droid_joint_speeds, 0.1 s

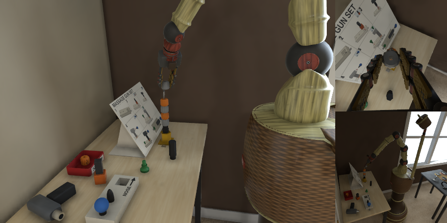R joints 19 10 20 114 -67 26 -76, 534 -291 1093, 23 -51 -83, -90 -43 1, 38. Torso joints 309. Base. Camera 340 821 1370, 16 -92 -35, -99 -15 -4

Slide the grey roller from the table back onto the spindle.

[0.14, 0.15, -0.07, -0.13, 0.06, -0.06, -0.19, 0.78, 0.000, 0.000, 0.000, 0.00]
